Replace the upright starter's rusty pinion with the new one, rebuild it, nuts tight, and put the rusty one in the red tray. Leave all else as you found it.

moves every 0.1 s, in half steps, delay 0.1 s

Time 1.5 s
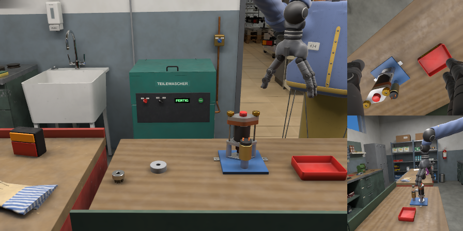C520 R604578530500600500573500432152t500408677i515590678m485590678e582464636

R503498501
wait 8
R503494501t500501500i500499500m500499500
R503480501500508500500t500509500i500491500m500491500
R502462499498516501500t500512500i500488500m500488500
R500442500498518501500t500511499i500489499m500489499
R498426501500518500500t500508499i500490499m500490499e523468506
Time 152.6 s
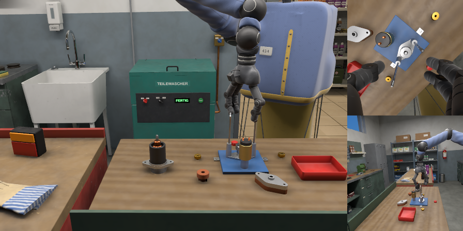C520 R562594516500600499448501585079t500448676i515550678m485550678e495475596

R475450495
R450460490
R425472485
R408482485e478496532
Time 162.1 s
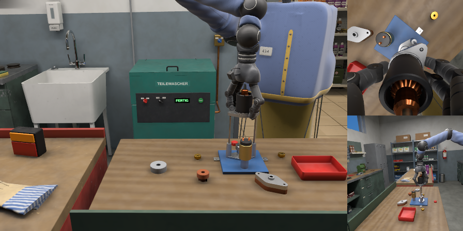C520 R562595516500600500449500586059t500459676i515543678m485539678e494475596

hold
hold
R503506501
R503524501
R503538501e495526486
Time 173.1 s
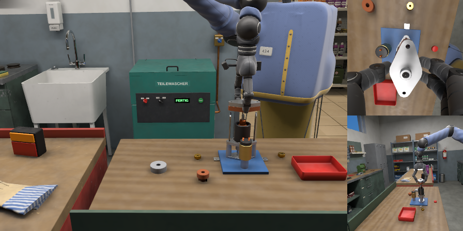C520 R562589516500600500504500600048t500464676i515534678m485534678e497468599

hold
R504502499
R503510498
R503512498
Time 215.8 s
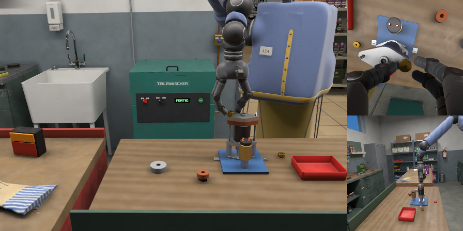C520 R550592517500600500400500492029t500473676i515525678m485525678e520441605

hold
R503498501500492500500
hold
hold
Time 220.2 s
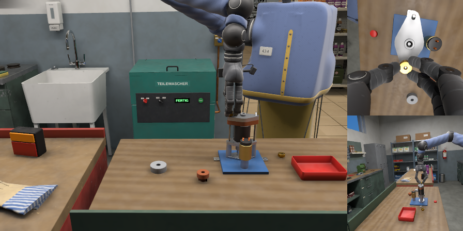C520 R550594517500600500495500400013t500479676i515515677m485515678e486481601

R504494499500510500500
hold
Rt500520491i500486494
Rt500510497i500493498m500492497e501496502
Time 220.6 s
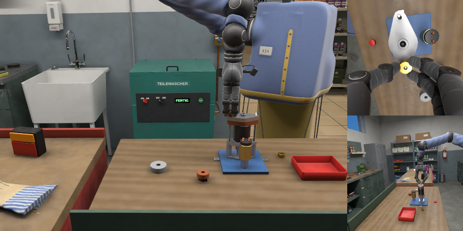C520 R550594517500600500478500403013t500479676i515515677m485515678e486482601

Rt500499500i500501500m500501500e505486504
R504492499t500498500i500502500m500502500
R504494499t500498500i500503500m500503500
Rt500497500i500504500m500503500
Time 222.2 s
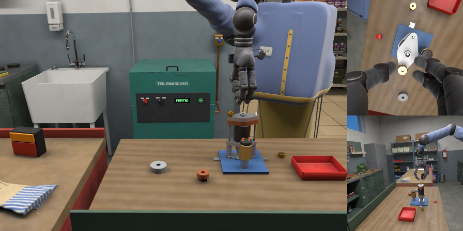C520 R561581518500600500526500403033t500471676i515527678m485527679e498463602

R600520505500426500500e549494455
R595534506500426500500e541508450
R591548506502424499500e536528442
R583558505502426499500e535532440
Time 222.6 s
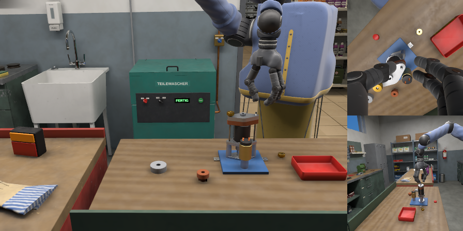C520 R581585519499600500572501431033t500471676i515527678m485527679e509461593

R573570501499426498500e537530444
R564580502499426498500e538532445
R551586504500426500500e533538449
R538592503500426500500e530542451
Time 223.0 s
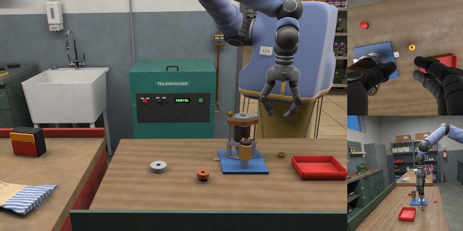C520 R596599519499600500598501478033t500471676i515527678m485527679e518466581

R526592502499424498500e524542457
R514592500499424498500e520540462
R506580501500426500500e518534469
R503564501500426500500e517524474
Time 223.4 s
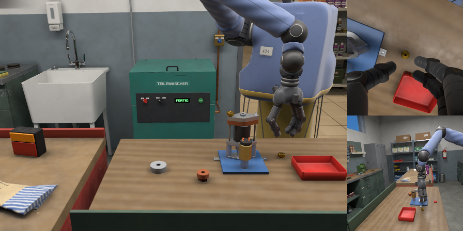C520 R602617520500600500596500526033t500471676i515527678m485527679e525474571

R504546502499426498500e516510484
R503532501497432499500e517504489
R501516502498458501500e508504494
hold
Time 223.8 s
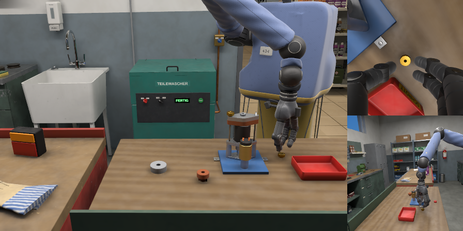C520 R602631520500600500565500576033t500471676i515527678m485527679e530477567

R501498502500498500500
hold
R503498501
R503502501
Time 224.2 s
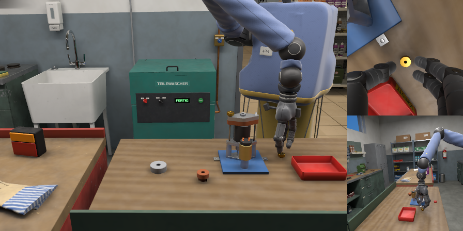C520 R602631520500600500560500580033t500471676i515527678m485527679e530477567

R502516499
R501532497
R501536497
R501530497
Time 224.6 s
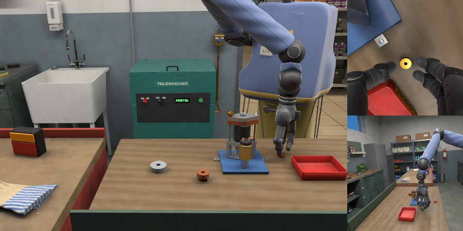C520 R602635520500600500560500580033t500471676i515527678m485527679e530480566

R501516502
R501504502
R503498501
hold
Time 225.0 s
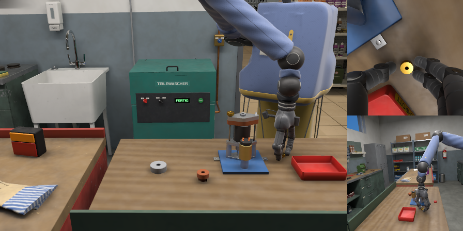C520 R601639520500600500560500580032t500471676i515527678m485526678e529483564

Rt500505500i500495500m500494500
hold
R503498501500498500500i500495500m500494500
Rt500505500i500495500m500494500
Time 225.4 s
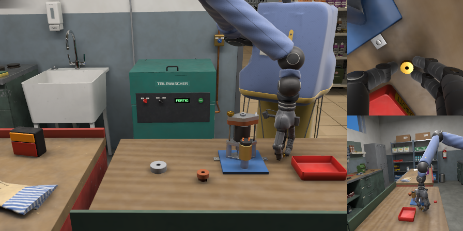C520 R602639520500600500560500580026t500475676i515524678m485523678e530483564

Ri500495500m500494500
Rt500505500i500495500m500494500
Rt500501500i500499500m500498500
Rt500507497i500495497m500495497
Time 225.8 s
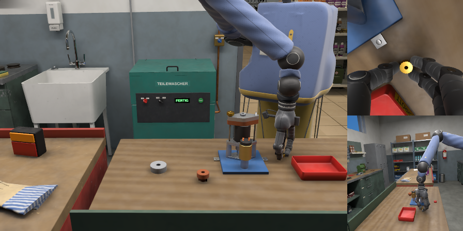C520 R602639520500600500559500581017t500478677i515519679m485517679e529483564

Rt500514494i500490495m500490495
Rt500517493i500486495m500487495
Rm500489496
hold
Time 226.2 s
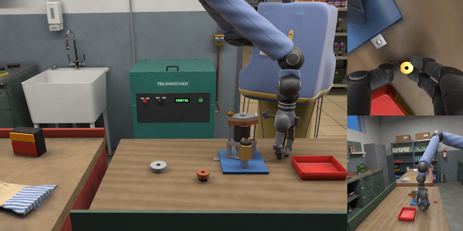C520 R602639519500600500559500580013t500481676i515518678m485515677e529483564

R503496501i500487495
R503488501500502500500
R503478501500496500500e503482508
R501462502500476500500
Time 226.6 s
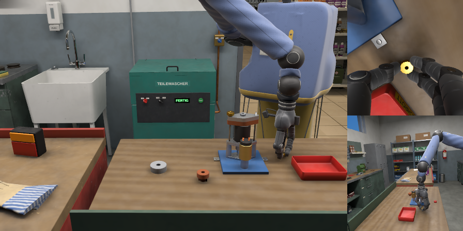C520 R602638519500600500560500580013t500481676i515518678m485515677e529483564

R503446501500450500500
R503428501500428500500
R504416502501414502500e527418537
R503410501501408502500e534410543
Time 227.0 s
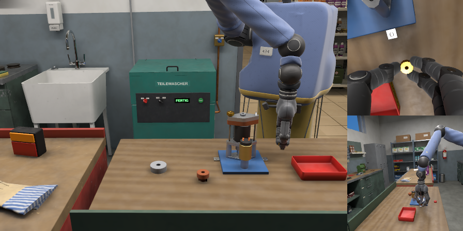C520 R601626519500600500524500597013t500481676i515518678m485515677e532472569

R503410501500408500500e530416548
R496412501500408500500e523422552
R488412501500408500500e520426554
R479412497500408500500e518428558
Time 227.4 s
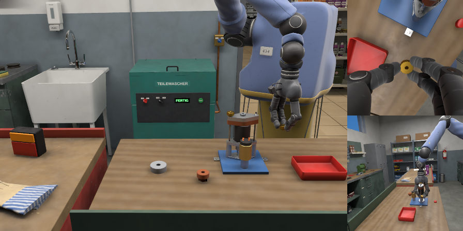C520 R601608520500600499459500591013t500481676i515518678m485515677e538454580

R469418497500408500500e516434559
R459426496501408502500e513442559
R448432494501408502500e511448555
R438446494502410499500e506458549
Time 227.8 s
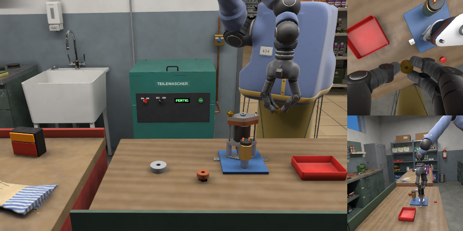C520 R593591519499600499411500546013t500481676i515518678m485515677e541439593

R430462492502410499500
R431484494500410500500
R439502495499408503500
R459516496499408503500e523492499
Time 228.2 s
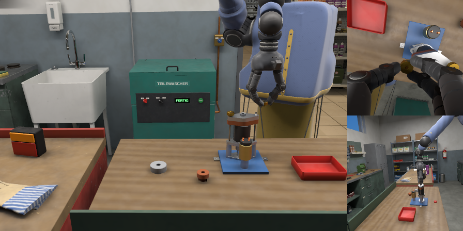C520 R578585517501600500401501483013t500481676i515518678m485515677e542431602

R480520499501414502500e529496490
R496514501500444500500e520500491
Re506500494
hold
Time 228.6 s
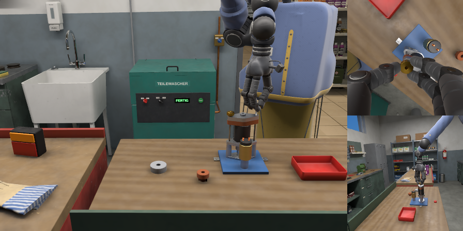C520 R574589517500600500422500438013t500481676i515518678m485515677e547430602

hold
hold
hold
R502502499e487512492
R501508497e478520488
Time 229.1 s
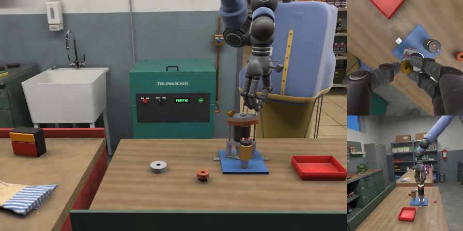C520 R574589517500600500422500438013t500481676i515518678m485515677e547429602

R502512499500498500500e471524486
R503512501e471522486
R503512501e473522485
R503514501e474524483
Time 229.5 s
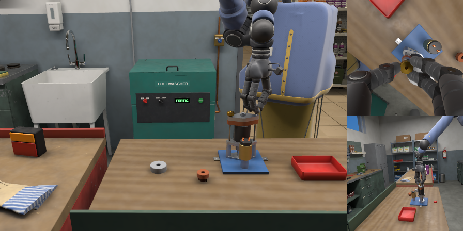C520 R573591516500600500422500437013t500481676i515518678m485515677e542433600

Re482518488
hold
hold
R504498499498516501500t500519492i500485494m500489496e472520495
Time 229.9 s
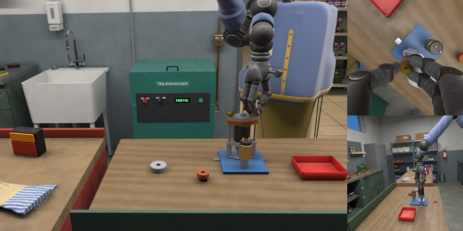C520 R573593517500600500422500437013t500480676i515518677m485515677e539435598

R504498499498534501500t500521490i500483493m500486495e448534491
R504498499500564500500t500521490i500482493m500485494
R504498499500588500500
R504498499500602500500t500521490
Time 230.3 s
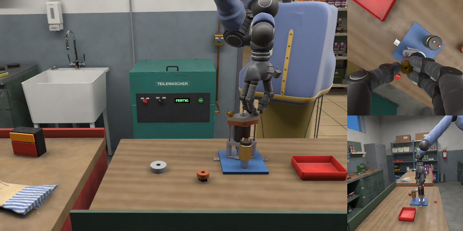C520 R574593517500600500409500458012t500481676i515517677m485515677e531440598

R504498499500602500500e463532491
R503498498500602500500
R503498498500604500500
R503498498500604500500e466534492
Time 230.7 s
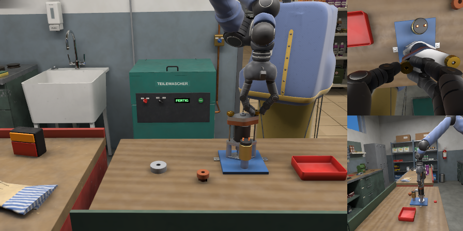C520 R574593516500600500404500530012t500481676i515517677m485515677e524446596

R502498499500602500500
R502498499500602500500e468532492
R502498499500602500500
R502498499500602500500e471532493
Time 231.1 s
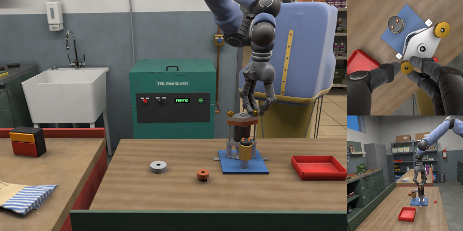C520 R574593516500600500450500587012t500481676i515517677m485515677e517452595

R502498499498604501500
R503496501498602501500
R503498501500602500500e473532492
R501498502500604500500
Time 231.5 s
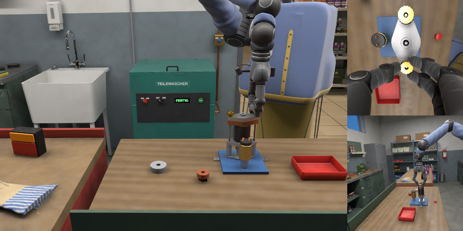C520 R573593515499600500521500598012t500481676i515517677m485515677e511459593

R501496502500602500500e477530494
R501498502500602500500
R503498501500602500500e478530496
R503496501498602501500
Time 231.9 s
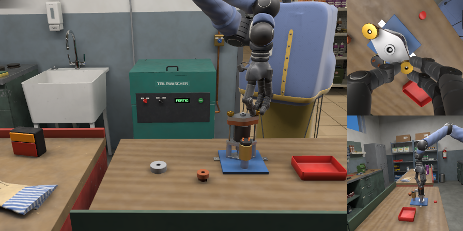C520 R573594516500600500582500557012t500481676i515517677m485515677e506465592

R504496502498598501500e492512498
R504498502500592500500e492510498
R504496502500592500500
R503496501500598500500e482528495
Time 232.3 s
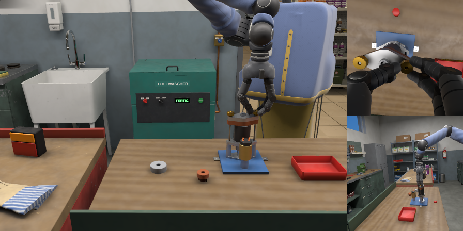C520 R572594516500600500600500490012t500481676i515517677m485515677e504468592

R504496502500602500500
R504496502500602500500e484528494
R506496501500602500500
R506496501500602500500e487526495
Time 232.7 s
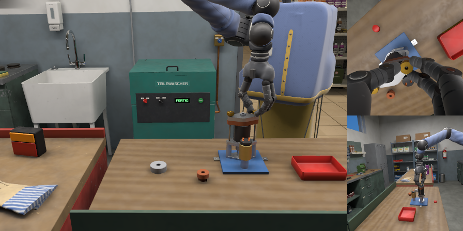C520 R572594516500600500568500427012t500481676i515517677m485515677e500474591

R506496501500598500500
R506496501500598500500e489524495
R504496499500588500500
R504496499500556500500
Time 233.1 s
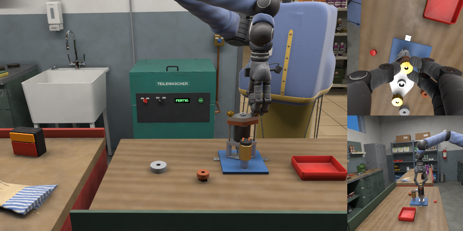C520 R573594517500600500503500400012t500481676i515517677m485515677e498479590

hold
hold
Rt500521491i500484493m500487495
Rt500510496i500492497m500494498e504490502
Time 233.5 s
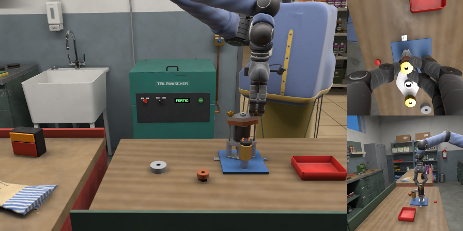C520 R573594517500600500478500402012t500481676i515517677m485515677e497481589

R503494498500496500500t500499500i500500501m500500501e511476505
R505490497500492500500t500498500i500502500m500502500e514468507
R505486497500484500500t500498500i500503500m500503500e514470507
R505488497498452501500t500498499i500504499m500504499e514472507
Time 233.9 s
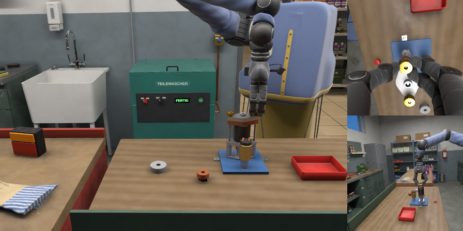C520 R573593517500600500480500402016t500478676i515518678m485516678e499477590

R502494499500418500500t500496500i500506500m500508500e513474505
R503498501500402500500t500495500
R501498502500400500500t500495500e513478505
R503500501500402500500t500499500i500502500
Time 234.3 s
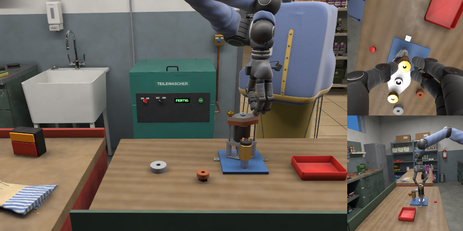C520 R573592516500600500529500404026t500474676i515523678m485523678e502470592

R503498501498406501500
R504498502498410501500e504494499
R504498502501406502500
R503498501501402502500
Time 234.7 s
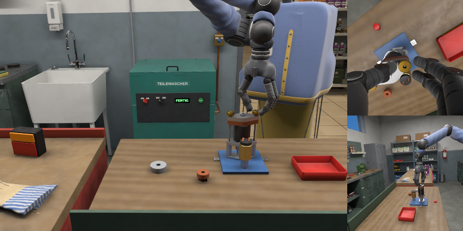C520 R573592516500600499578500438030t500473676i515525678m485525678e504466593

R503498501500400500500e518478505
R503496501500400500500
R503496501500398500500e521474505
R503496501500398500500
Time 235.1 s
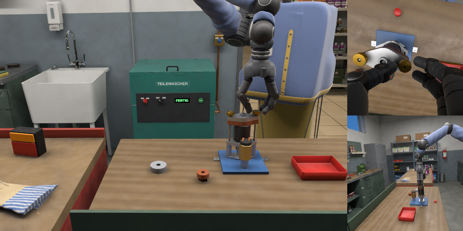C520 R573592516500600500599500513030t500473676i515525678m485525678e508462594

R503498501500400500500e522474504
R503498501498400501500
R503498501498400501500
R504498502500398500500e525474505
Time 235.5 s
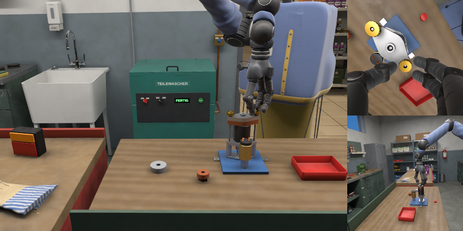C520 R573592516500600500565500576030t500473676i515525678m485525678e513456595

R503498501501398502500
R503498501500396500500
R503496501500396500500e528474505
R501498502500396500500
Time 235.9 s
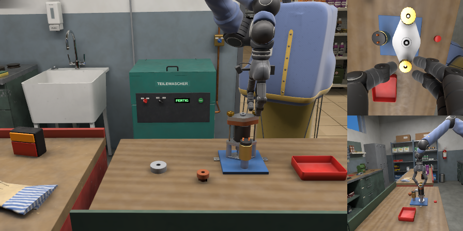C520 R573592516500600500506500600030t500473676i515525678m485525678e518450596

R503496501498394501500e534472504
R506498501500394500500
R503496501500394500500e536474503
R503498501500396500500
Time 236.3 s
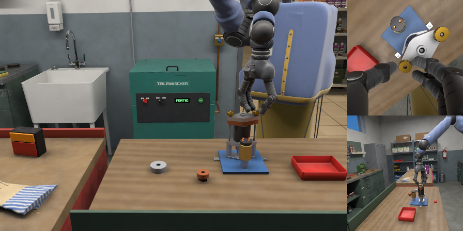C520 R573592516500600500428500570030t500473676i515525678m485525678e526443597

R503498501500394500500e538474503
R503498501500394500500
R503496501500394500500
R503498501500394500500e542478501
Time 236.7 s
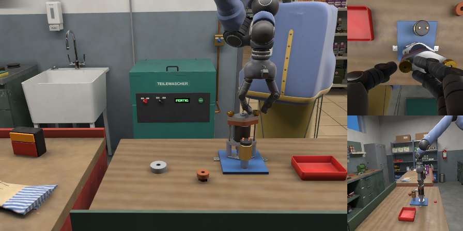C520 R573592516500600500400500501030t500473676i515525678m485525678e534438598

R501498502500394500500
R503498501500418500500
R503498501500458500500
hold
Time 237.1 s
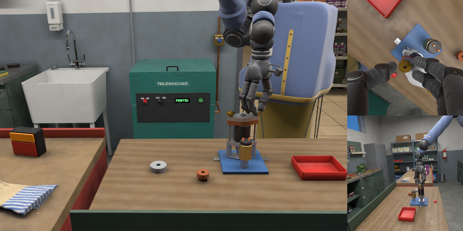C520 R573592516500600500424500435030t500473676i515525678m485525678e543433599

hold
hold
R504502502498502501500t500504501i500496501m500495500
R504506502498504501500e477516491
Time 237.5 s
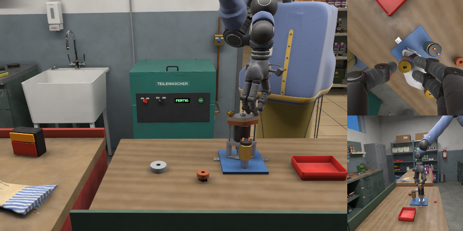C520 R573592516500600500427500431030t500473676i515525678m485525678e543433599

R503506501500504500500t500504500i500496500m500495500e467522491
Rt500505500i500494500m500495500e468520492
R503498501500504500500t500501500i500494500m500495500
Rm500495500
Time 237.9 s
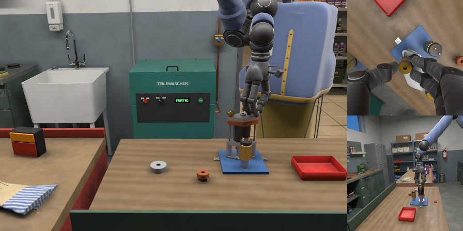C520 R573593516500600500426500433021t500476677i515521678m485520678e538436598

R504498499500504500500i500494500m500495500
R504498499500506500500t500506498i500496499m500497499
R503498501500516500500t500516495i500490496m500490496e475518495
R503498501500534500500t500524490i500484493m500484493
